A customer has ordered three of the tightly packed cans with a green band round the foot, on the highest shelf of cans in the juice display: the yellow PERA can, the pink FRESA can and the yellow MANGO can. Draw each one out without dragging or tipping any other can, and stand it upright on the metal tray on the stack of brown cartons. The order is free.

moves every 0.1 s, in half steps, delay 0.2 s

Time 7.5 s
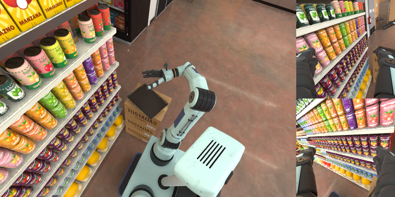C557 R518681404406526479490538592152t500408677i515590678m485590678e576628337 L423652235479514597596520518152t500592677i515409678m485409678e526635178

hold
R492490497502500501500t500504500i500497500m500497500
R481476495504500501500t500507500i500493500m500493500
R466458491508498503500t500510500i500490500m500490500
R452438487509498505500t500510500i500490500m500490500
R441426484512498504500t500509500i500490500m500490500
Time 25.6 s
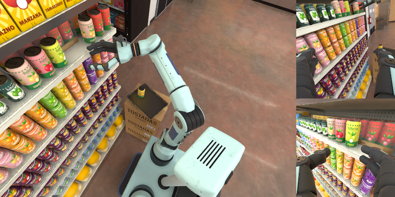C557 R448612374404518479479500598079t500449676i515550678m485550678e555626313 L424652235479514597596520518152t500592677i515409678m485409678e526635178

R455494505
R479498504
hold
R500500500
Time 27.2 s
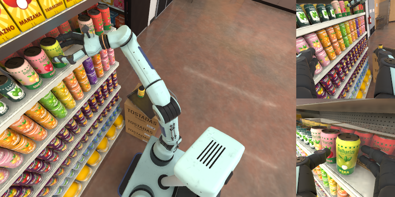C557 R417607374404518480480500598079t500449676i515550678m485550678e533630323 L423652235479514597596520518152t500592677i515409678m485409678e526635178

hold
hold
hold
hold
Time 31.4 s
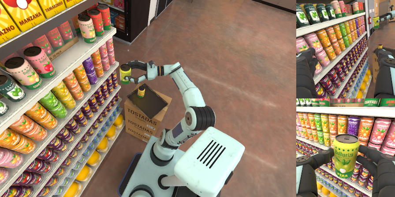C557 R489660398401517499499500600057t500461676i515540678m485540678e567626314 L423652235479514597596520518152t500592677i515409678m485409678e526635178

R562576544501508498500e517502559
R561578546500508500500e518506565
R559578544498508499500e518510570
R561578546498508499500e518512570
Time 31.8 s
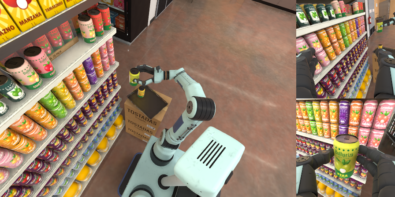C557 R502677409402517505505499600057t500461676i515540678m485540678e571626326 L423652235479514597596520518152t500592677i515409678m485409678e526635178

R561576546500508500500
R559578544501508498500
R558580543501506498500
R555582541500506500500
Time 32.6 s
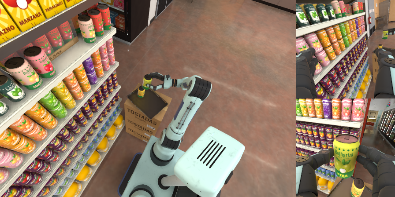C557 R527713428403517515515499599057t500461676i515540678m485540678e580636360 L424652235479514597596520518152t500592677i515409678m485409678e526635178

R525596517
R519596512
R509598507
R505598504
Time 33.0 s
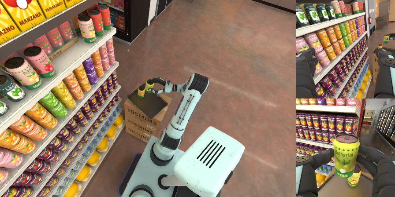C557 R534734434403517518518500598057t500461676i515540678m485540678e587647377 L423652235479514597596520518152t500592677i515409678m485409678e526635178

R502594501
R501590498
R501578498501502498500
R500558500
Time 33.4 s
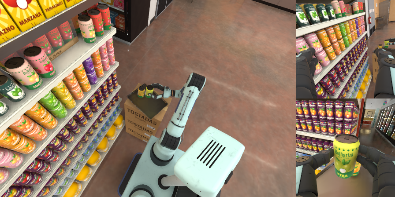C557 R535756435403517518518500598057t500461676i515540678m485540678e592662391 L423652235479514597596520518152t500592677i515409678m485409678e526635178

R500536500
R500514497498500499500
hold
hold
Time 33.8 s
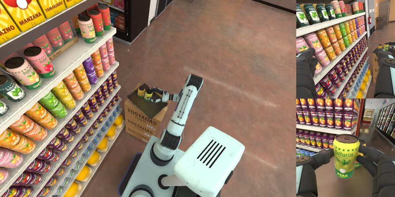C557 R535769435403517519519499598057t500461676i515540678m485540678e595672398 L423652235479514597596520518152t500592677i515409678m485409678e526635178

R500498500
R500504500
R498516499
R500526497
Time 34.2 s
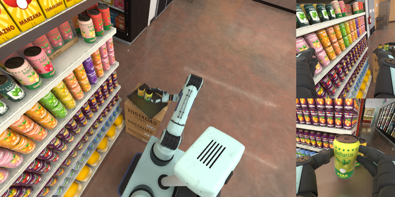C557 R535770435403518519519500598057t500461676i515540678m485540678e595673399 L423652235479514597596520518152t500592677i515409678m485409678e526635178

R500530497
R500528497
R498522499
R500516500
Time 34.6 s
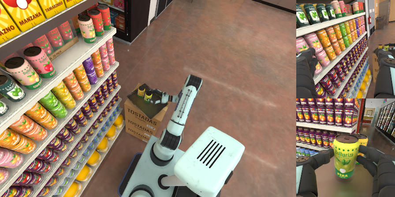C557 R535775434403517518519500598057t500461676i515540678m485540678e596677401 L423652235479514597596520518152t500592677i515409678m485409678e526635178

hold
hold
R501502498t500526493i500480496m500479496
Rt500511498i500491499m500491499
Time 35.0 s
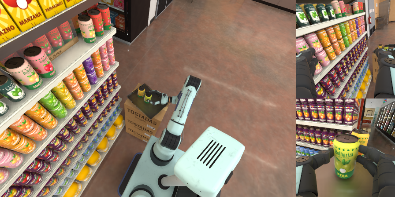C557 R535779434403517519519500598057t500461676i515540678m485540678e597680403 L423652235479514597596520518152t500592677i515409678m485409678e526635178

Rt500499500i500500501m500500501
R500500500i500501500m500501500
hold
Rt500500499i500501499m500501499
Rt500499500i500502500m500502500
Rt500493500i500506500m500506500
Rt500489501i500508500m500508500
Rt500492501i500505500m500506500
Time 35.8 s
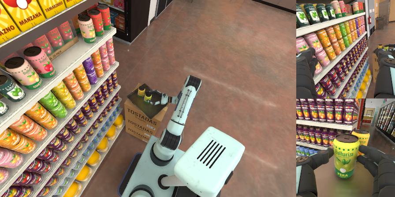C557 R535779434403517519519500598063t500457676i515544678m485543678e597680403 L423652235479514597596520518152t500592677i515409678m485409678e526635178

Rm500503500
hold
Rt500501500
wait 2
R507482498
R512462497
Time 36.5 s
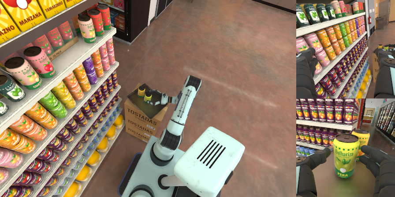C557 R535779434403517519519500598078t500449677i515549678m485549678e597680403 L423652235479514597596520518152t500592677i515409678m485409678e526635178

R519440495
R520424491
R512412484500498500500
R496408476
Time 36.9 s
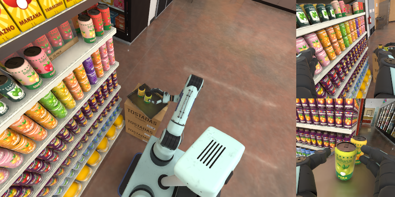C557 R539767433403518519519500598078t500449677i515549678m485549678e596669396 L423652235479514597596520518152t500592677i515409678m485409678e526635178

R475408470502494501500
R457412464502492501500
R447414461499492502500
R445416459499492502500
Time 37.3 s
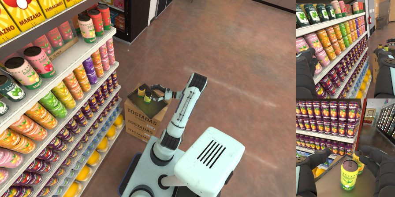C557 R536749428403518516517499599078t500449677i515549678m485549678e592657386 L423652235479514597596520518152t500592677i515409678m485409678e526635178

R444416458502492501500
R444416458502492501500
R444416458499492502500
R444416458499492502500
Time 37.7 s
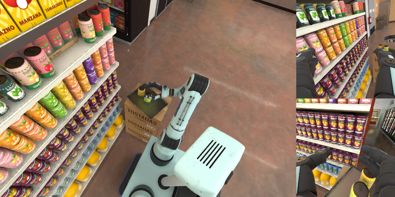C557 R524731418402518511512499599078t500449677i515549678m485549678e584642371 L423652235479514597596520518152t500592677i515409678m485409678e526635178

R444416458502492501500
R447416458502492501500
R445416457499492502500
R444416458499494502500e471478414
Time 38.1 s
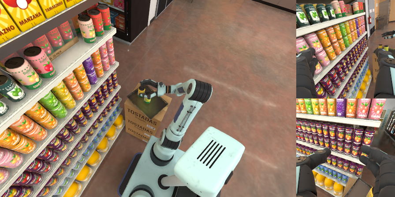C557 R512713409402518506506499600078t500449677i515549678m485549678e577632352 L423652235479514597596520518152t500592677i515409678m485409678e526635178

R445418459500494500500e470484415
R445418459502492501500e475490419
R444416458500492503500e481494424
R444416458499492502500e481496427
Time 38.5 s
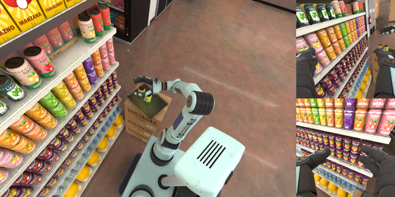C557 R500695399402518501501500600078t500449677i515549678m485549678e572627331 L423652235479514597596520518152t500592677i515409678m485409678e526635178

R444414458500492500500
R444416458502492501500
R445416459500494503500
R445416459500494503500e480506448
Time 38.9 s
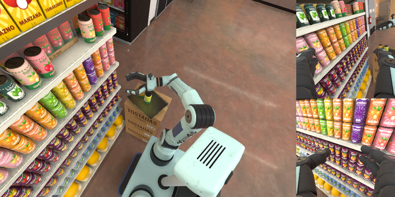C557 R486674388402518495495500600078t500449677i515549678m485549678e567626312 L423652235479514597596520518152t500592677i515409678m485409678e526635178

R444416458500492503500e478506454
R444416458499492502500e479506463
R445418459500494500500e480506467
R445416459502494501500e480506471
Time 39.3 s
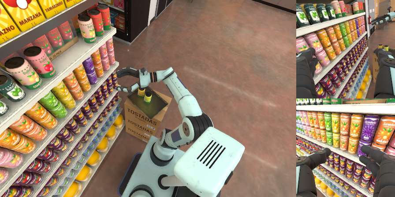C557 R475658380402518490490500599078t500449677i515549678m485549678e564627303 L423652235479514597596520518152t500592677i515409678m485409678e526635178

R444416458500494503500e479506478
R444416458499494502500e477504484
R444418461499494502500e475504490
R441418461500494503500e472504496
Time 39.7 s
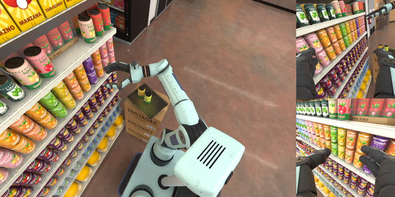C557 R463640371403518485485500599078t500449677i515549678m485549678e559629297 L423652235479514597596520518152t500592677i515409678m485409678e526635178

R437420463500494503500e467502500
R435420466e461502505
R428424471500498503500e456504511
R425430476500498503500e448506517
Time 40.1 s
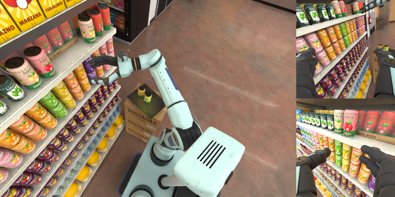C557 R450622362404518481481500598078t500449677i515549678m485549678e553629296 L423652235479514597596520518152t500592677i515409678m485409678e526635178

R422448486e443506521
R421466496
R438484502
R458494502
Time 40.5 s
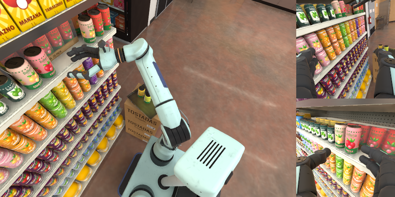C557 R433609357404518479479500598078t500449677i515549678m485549678e542630299 L423652235479514597596520518152t500592677i515409678m485409678e526635178

R480498502
hold
hold
R500502503500500500500
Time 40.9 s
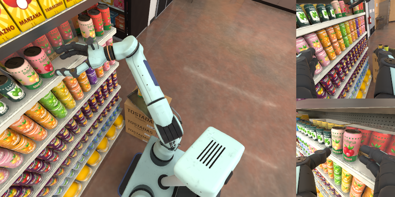C557 R425607357404517480479500598078t500449677i515549678m485549678e535631302 L423652235479514597596520518152t500592677i515409678m485409678e526635178

hold
R498500503
R483500502
R463500504
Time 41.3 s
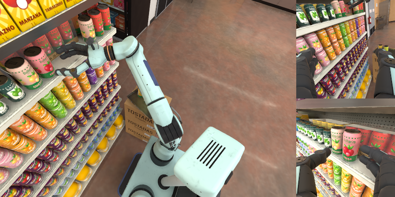C557 R425607357404517480479500598078t500449677i515549678m485549678e535631302 L423652235479514597596520518152t500592677i515409678m485409678e526635178

R448500505
R445500505e454512517
R453500504
R462500503
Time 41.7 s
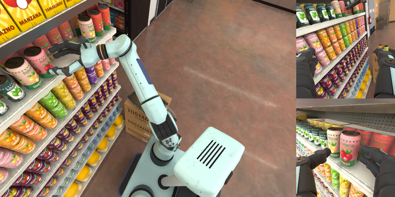C557 R417607358404518479479500598078t500449677i515549678m485549678e530632305 L423652235479514597596520518152t500592677i515409678m485409678e526635178

R468500502
R473500502
R486500502
R494500501
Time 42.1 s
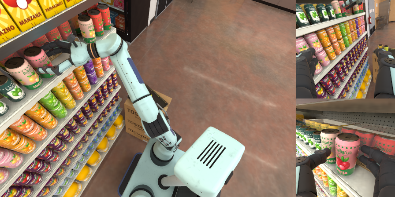C557 R408607359404518480479500598078t500449677i515549678m485549678e522635308 L423652235479514597596520518152t500592677i515409678m485409678e526635178

R500500500
hold
Rt500502500i500498500m500498500
Rt500505500i500495500m500495500
hold
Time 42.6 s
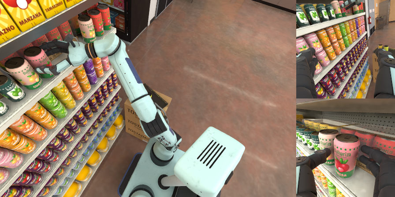C557 R407607359404517480479500598078t500449677i515549678m485549678e521635309 L423652235479514597596520518152t500592677i515409678m485409678e526635178

Rt500505500i500495500m500495500
Rt500505500i500495500m500495500
Rt500505500i500495500m500495500
Rt500505500i500495500m500495500
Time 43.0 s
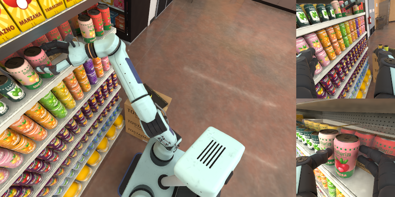C557 R407607359404517480479500598067t500455677i515544678m485544678e521635309 L423652235479514597596520518152t500592677i515409678m485409678e526635178

Rt500505500i500501500m500495500
Rt500506499i500496499
Rt500517496i500486498m500488498
Rt500528491i500477495m500479495
Rt500530490i500476494m500476494
R502498501t500531490i500475494m500475494
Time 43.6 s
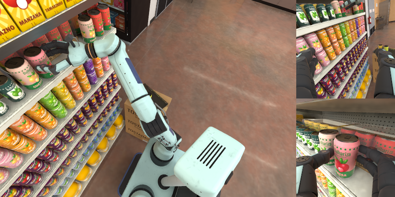C557 R407607359404517480479500598057t500460676i515540678m485540678e521635309 L423652235479514597596520518152t500592677i515409678m485409678e526635178

R502488501
R506478499
R522478492i500475494
R544482483
R565488475e546486465
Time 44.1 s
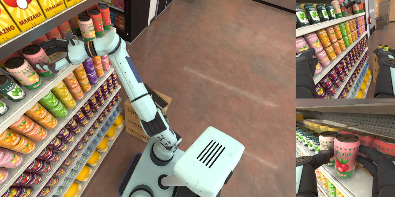C557 R408605359404518480479500598057t500461676i515540678m485540678e521635310 L423652235479514597596520518152t500592677i515409678m485409678e526635178

R579494474e556486455
R586500471e567486451
R592506474e571490452
R595520486501502498500e569494455
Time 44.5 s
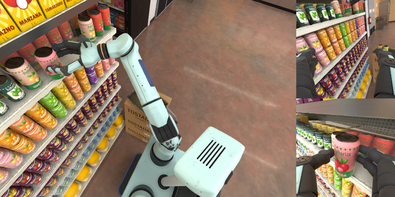C557 R423603354404517480480500598057t500460676i515540678m485540678e531632303 L423652235479514597596520518152t500592677i515409678m485409678e526635178

R593538502500504497500e565496460
R585554521498504499500e558498472
R577566535500504500500e549498483
R572572541501506498500e543498488
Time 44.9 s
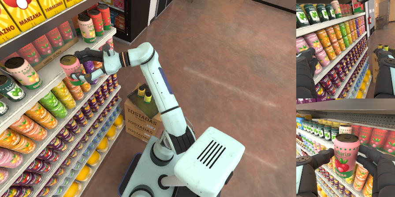C557 R443609352403517482482500598057t500460676i515540678m485540678e546631292 L423652235479514597596520518152t500592677i515409678m485409678e526635178

R572574541500506497500e539498493
R572574541500506497500
R572574544501508498500
R572572544501508498500
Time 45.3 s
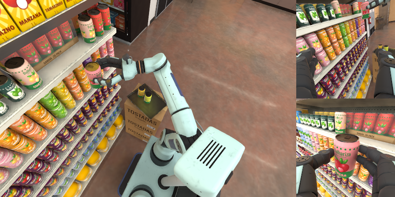C557 R459625362402517487487500599057t500460676i515540678m485540678e556631289 L423652235479514597596520518152t500592677i515409678m485409678e526635178

R572572541500506500500e528498510
R570572540498506499500
R569572542500506497500
R571572543501508498500
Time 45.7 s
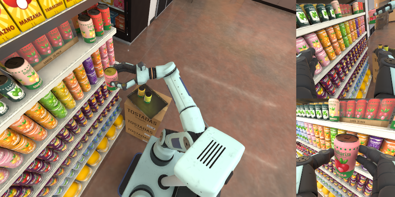C557 R476643372402517493493500600057t500460676i515540678m485540678e565630291 L423652235479514597596520518152t500592677i515409678m485409678e526635178

R573572543500508500500
R572572541500506497500e521492532
R570572540500506497500e517492536
R571572543500508500500e521492542
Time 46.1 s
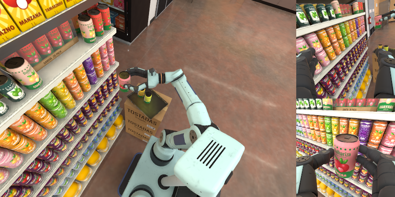C557 R490657381401517498498500600057t500460676i515540678m485540678e570629295 L423652235479514597596520518152t500592677i515409678m485409678e526635178

R572572541500508500500e521494547
R572572541498506499500e521494555
R569572542500506497500e520496559
R569572542501508498500e518496565
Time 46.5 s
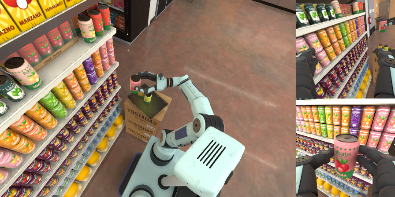C557 R505673390401517503503500600057t500460676i515540678m485540678e575628304 L424652235479514597596520518152t500592677i515409678m485409678e526635178

R572572541500508500500e517498569
R572572541500508500500
R571570543500506500500
R569570542498506499500
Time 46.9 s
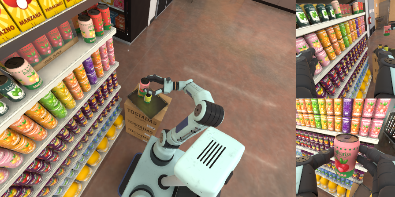C557 R520689399402517508509500600057t500461676i515540678m485540678e579627319 L423652235479514597596520518152t500592677i515409678m485409678e526635178

R569574542500508497500
R566576539501508498500
R561580536500506500500
R554586532500506500500
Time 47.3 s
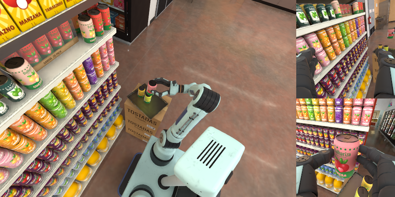C557 R535705409402517514514500599057t500461676i515540678m485540678e582629338 L423652235479514597596520518152t500592677i515409678m485409678e526635178

R546590529
R537592521498504499500
R529596518498504499500
R523598513
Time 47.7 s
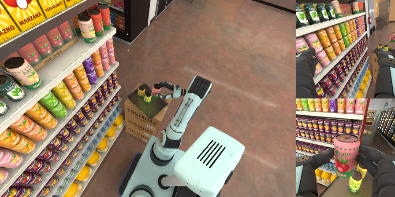C557 R546725416403517517517500599057t500461676i515540678m485540678e582637363 L423652235479514597596520518152t500592677i515409678m485409678e526635178

R517598508500502500500e521570586
R509598505
R504596501
R500592500
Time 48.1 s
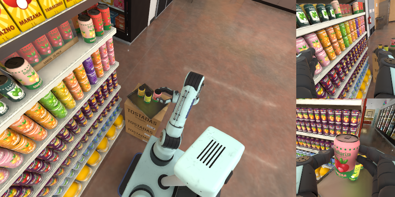C557 R551749419403517518519500598057t500461676i515540678m485540678e586656388 L424652235479514597596520518152t500592677i515409678m485409678e526635178

R498586499
R500566500
R500542497
R500520497
